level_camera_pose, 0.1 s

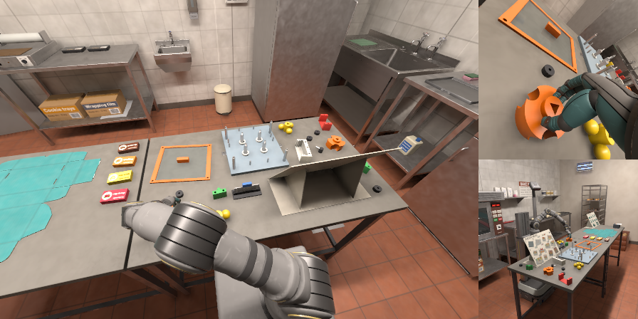R -261 663 339, -1 100 0, 36 0 93, 36, tips 13 14 105, 18 63 105, 4 62 105. Base. Head -12 47. Camera 714, 0 73 68, 100 0 0
R435666335499600500536500593036t500500500i500500500m500500500 B500500500 E500500

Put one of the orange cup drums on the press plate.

R435666335499600500536500593020t501511498i500495499m500497499
